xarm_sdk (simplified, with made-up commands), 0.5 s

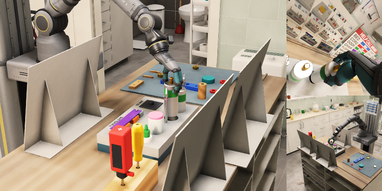R 626 -136 169, -1 0 -100, 86 -51 -1, 39, tips 13 11 104, 20 63 105, 5 63 106. Base. Camera 1123 -1329 689, -41 82 -39, 90 44 -1
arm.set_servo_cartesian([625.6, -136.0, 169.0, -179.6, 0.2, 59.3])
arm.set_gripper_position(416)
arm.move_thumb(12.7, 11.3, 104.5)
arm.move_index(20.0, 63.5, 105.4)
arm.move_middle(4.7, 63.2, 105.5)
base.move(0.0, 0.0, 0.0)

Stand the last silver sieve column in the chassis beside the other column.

arm.set_servo_cartesian([625.3, -134.8, 166.8, -179.7, 0.2, 59.3])
arm.set_gripper_position(262)
arm.move_thumb(13.5, 29.1, 101.5)
arm.move_index(19.2, 54.7, 103.4)
arm.move_middle(4.7, 54.7, 103.3)
base.move(0.0, -0.1, 0.0)
